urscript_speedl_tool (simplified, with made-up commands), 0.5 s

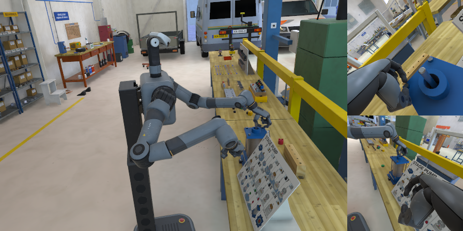R 213 650 1044, -22 91 35, 83 -1 55, 11, tips 17 28 107, 26 65 108, 6 44 75, -13 40 67. L 504 710 1437, 6 100 -3, -93 6 35, 4, tips 17 -31 108, 25 -60 109, 6 -44 74, -13 -41 67. Base. Camera 933, -3 38 92, 100 7 0

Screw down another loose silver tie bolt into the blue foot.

right: speedl(in_tool([0.000, 0.000, 0.000, 0.00, 0.00, 0.00]), a=5)
right: rq_move(226)
right: set_thumb([0.000, 0.000, 0.000])
right: set_index([0.000, 0.000, 0.000])
right: set_middle([0.000, 0.000, 0.000])
right: set_ring([0.000, 0.000, 0.000])
left: speedl(in_tool([-0.001, -0.002, -0.001, 0.00, -0.01, -0.20]), a=5)
left: rq_move(255)
left: set_thumb([0.000, -0.016, -0.009])
left: set_index([-0.003, 0.020, -0.010])
left: set_middle([0.000, 0.000, -0.003])
left: set_ring([0.000, 0.000, -0.006])
set_base([0.000, 0.000, 0.000])
